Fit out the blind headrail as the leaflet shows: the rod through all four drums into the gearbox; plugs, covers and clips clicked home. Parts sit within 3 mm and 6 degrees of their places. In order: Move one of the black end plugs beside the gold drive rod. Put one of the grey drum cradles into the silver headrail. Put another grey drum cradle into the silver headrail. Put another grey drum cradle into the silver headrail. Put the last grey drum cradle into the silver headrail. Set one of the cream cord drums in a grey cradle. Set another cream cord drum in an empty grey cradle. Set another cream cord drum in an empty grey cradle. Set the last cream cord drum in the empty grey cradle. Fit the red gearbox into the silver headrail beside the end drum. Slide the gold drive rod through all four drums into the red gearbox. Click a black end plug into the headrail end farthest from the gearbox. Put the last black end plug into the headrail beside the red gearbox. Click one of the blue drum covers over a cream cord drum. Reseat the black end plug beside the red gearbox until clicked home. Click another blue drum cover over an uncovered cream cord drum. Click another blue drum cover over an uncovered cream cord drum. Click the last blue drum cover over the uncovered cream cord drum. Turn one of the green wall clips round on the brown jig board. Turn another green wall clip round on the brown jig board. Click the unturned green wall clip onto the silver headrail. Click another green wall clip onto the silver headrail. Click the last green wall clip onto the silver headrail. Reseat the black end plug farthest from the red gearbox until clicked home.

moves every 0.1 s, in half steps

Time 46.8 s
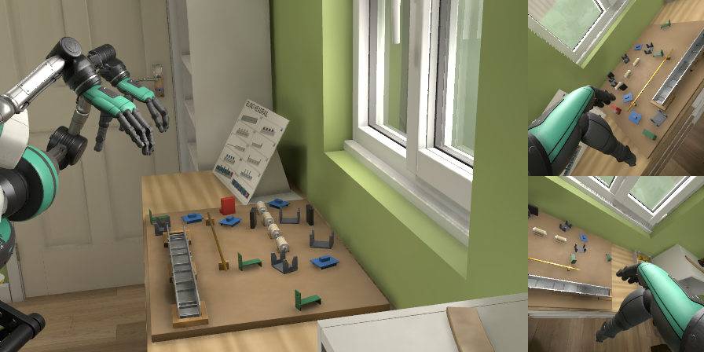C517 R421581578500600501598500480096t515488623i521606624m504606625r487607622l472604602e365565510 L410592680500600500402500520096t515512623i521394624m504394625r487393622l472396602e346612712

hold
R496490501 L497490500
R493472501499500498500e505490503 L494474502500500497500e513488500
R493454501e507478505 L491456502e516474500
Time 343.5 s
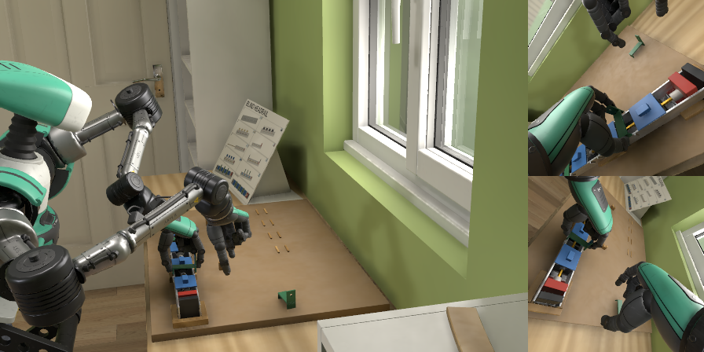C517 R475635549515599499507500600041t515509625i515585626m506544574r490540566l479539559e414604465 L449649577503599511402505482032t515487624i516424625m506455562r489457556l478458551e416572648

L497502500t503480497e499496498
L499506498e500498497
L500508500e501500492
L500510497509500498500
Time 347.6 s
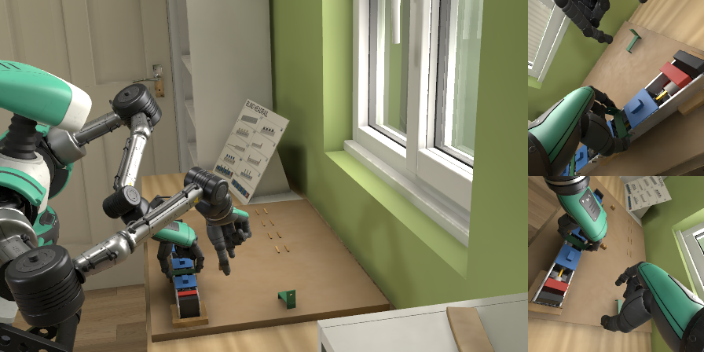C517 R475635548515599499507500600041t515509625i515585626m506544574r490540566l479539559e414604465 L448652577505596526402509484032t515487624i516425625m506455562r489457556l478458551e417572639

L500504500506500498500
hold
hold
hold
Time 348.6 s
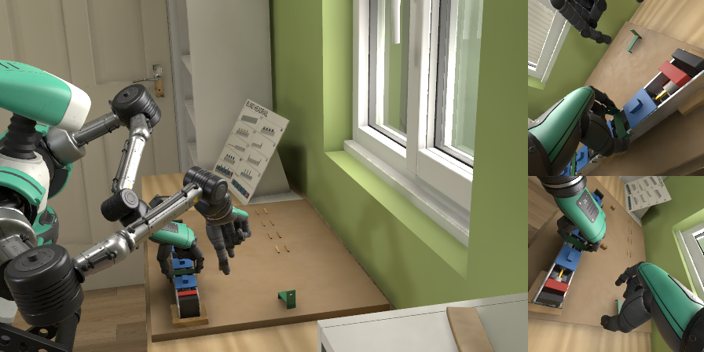C517 R475634549515599499507500600041t515509625i515585626m506544574r490540566l479539559e414604465 L448653577506596528402511483032t514487624i516425625m507455563r489457556l478458551e417572637

L498530501e511526501
hold
L500526503
L500516503e506520508
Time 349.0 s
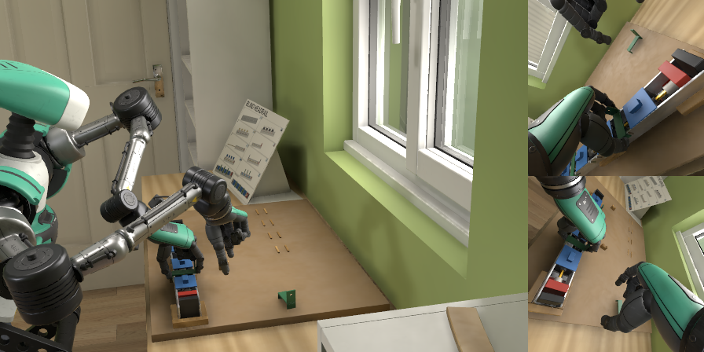C517 R474635549515599499507500600041t515509625i515585626m506544574r490540566l479539559e414604465 L448653577507596528402512483032t514487624i515425625m507455563r489457556l478458551e418574637

L500504503e506514511
L500498503e502506509
L498496501
L500496500
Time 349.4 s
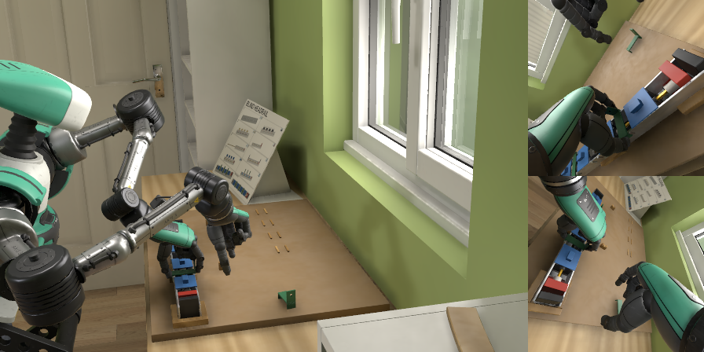C517 R475635548515599499507500600041t515509625i515585626m506544574r490540566l479539559e414604465 L448652577505596528402510484032t515487624i516425625m506455562r489457556l478458551e419575639

L500496500
Lt500478496
hold
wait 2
L500496500
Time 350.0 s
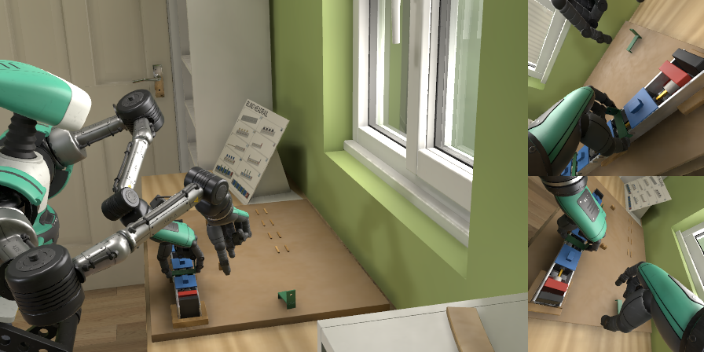C517 R475635548515599499507500600041t515509625i515585626m506544574r490540566l479539559e414604465 L448652577505596528402510484032t515488624i516425625m506455562r489457556l478458551e418575639

hold
hold
hold
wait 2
R504498502500512500500 L498500501t500489499i501511498
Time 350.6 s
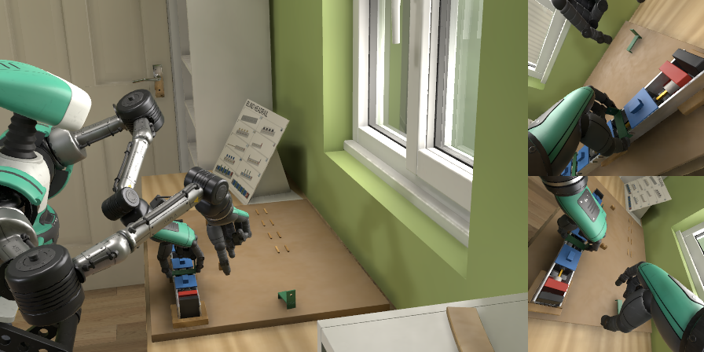C517 R475635548515599499508500600041t515509625i515585626m506544574r490540566l479539559e414604465 L449652577505596528402510484032t515488624i516425625m506455562r489457556l478458551e418575639

R508498504502526499500 L497504500t500499500i500501500
R515498506503538500500 L497506500t500501500i500499500
R518500506503548500500 L500504500t500501500i500498500
R522500508503556498500 Lt500502500i500498500
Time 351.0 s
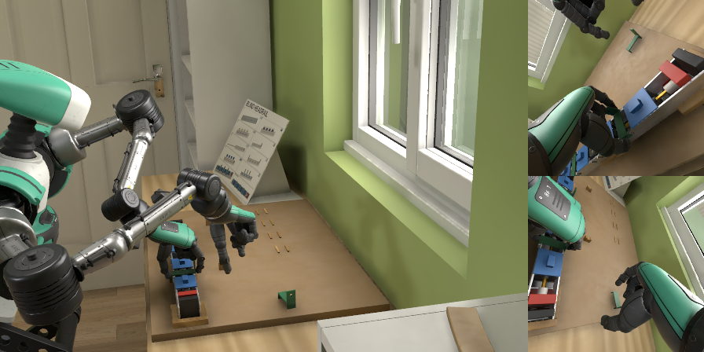C517 R478635550514599496538499593041t515509625i515585626m506544574r490540566l479539559e414603464 L448652577506596528402510483036t515490624i516423625m506455562r489457556l478458551e419575639

R525500509503562498500 L500500500t500502500i500498500
R526498510503564498500 L498482501t500505500i500493500m500502503r500500503l500501503
R527498512503566498500 L498462501t500503500m500501508r500501503
R526498510503566498500 L500448500t500499500m500500507r500502507l501502506
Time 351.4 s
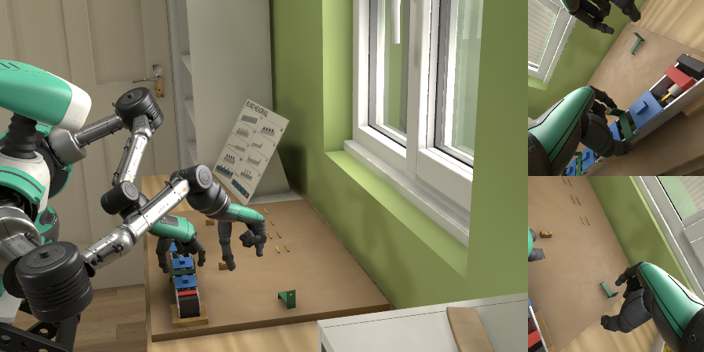C517 R484635551512599492576496565041t515509625i515585626m506544574r490540566l479539559e417603467 L448647577505596528402510484042t515494624i516416625m506457568r490458559l478459553e418574640

R526498510502564496500e536496530 L500442500500502500500t500498500m500500507r500501504l501501503
R526500510502564496500e542494541 L499444506500506500500m500500505r500500504l500500503e483472521
R526500510500566497500e547496550 L496452518498512501500i499499500r500500502l500500502e480474539
R526498510499566496500 L492460545497524502500r500500502e470478582
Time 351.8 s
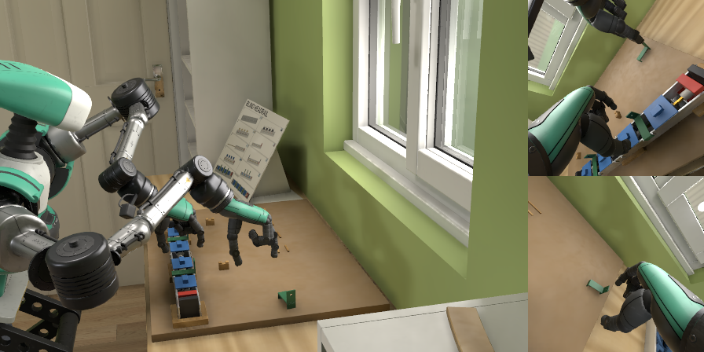C517 R490635553509599488597494523041t515509625i515585626m506544574r490540566l479539559e425603475 L448636579507596527401510490041t515492624i515415625m506457574r490459564l478460558e415569645

R526500510499566496500 L489472573495538504500r500500502e456492622
R526504513498566497500 L484484596495550504500l501500501e433512654
R527504512498566497500 L481496609494556505500e405530670
R526506510498566497500 L480500613495558507500r500501501e378548668
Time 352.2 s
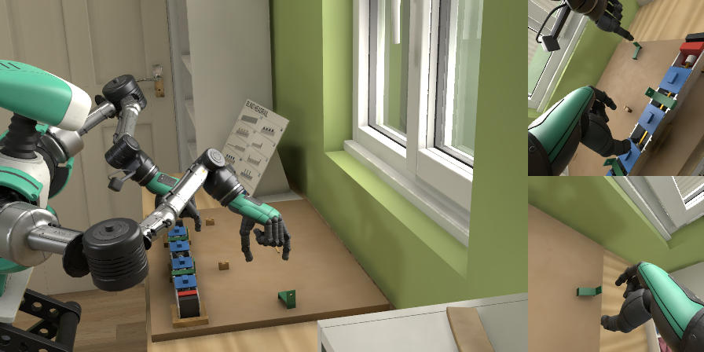C517 R495635555505599484597491476041t515509625i515585626m506544574r490540566l479539559e435603488 L445634600512597520404507526041t515492624i515415625m506457574r490459565l479460559e401570675

R525508509498566497500 L479498616495558507500l500501501e354568651
R525514509499566498500e532492582 L481498615497558505500e345576620
R525520509497566500500e526476581 L484500615497558505500
R523526507496564498500e522470582 L485500614498558507500
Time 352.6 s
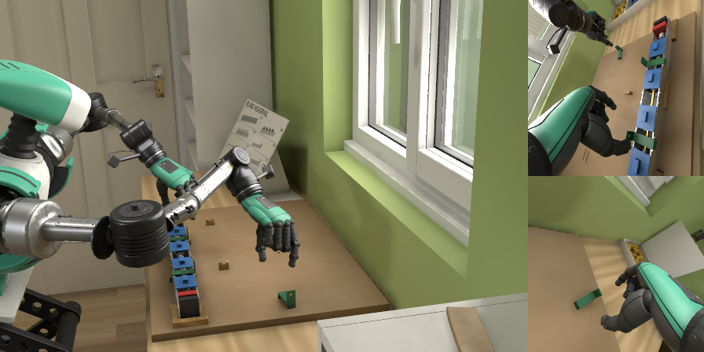C517 R500639557498598482574489434041t515509625i515585626m506544574r490540566l479539559e442600505 L441634624514598512423503564041t515492624i515415625m506457574r490460566l478461560e370585701

R523530507496562498500e516470584 L486500611499556506500
R519534505498554497500e509478572 L487498597499550506500
R514534502498546497500e504488563 L489498580499542506500
R507536499499534498500e502500547 L491500560501532504500
